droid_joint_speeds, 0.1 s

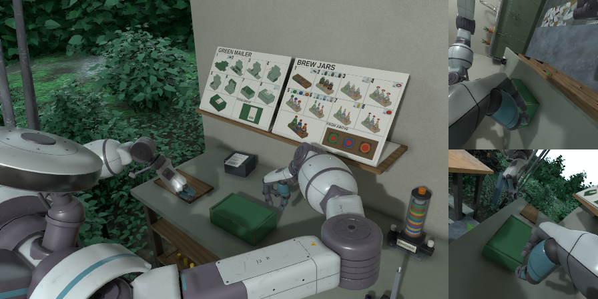R joints 122 39 -95 81 121 -61 -53, 816 -101 137, 0 0 -100, 7 100 0, 12, tips 22 35 153, 23 81 155, 9 54 93. L joints 87 65 -55 120 90 -56 -68, 680 209 136, 58 -4 -82, 21 97 10, 0, tips 21 -44 153, 24 -71 155, 8 -55 93. Torso joints 382. Camera -79 -652 918, 67 58 -46, 63 -77 -7

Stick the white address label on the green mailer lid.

[-0.01, -0.01, 0.00, -0.04, 0.01, -0.01, -0.02, 0.90, 0.000, 0.000, 0.000, 0.000, 0.000, 0.000, 0.000, 0.000, 0.000, 0.22, -0.29, -0.13, -0.28, -0.37, -0.41, -0.37, 1.00, 0.000, 0.021, 0.000, 0.001, -0.021, -0.002, 0.000, 0.000, 0.000, 0.000]
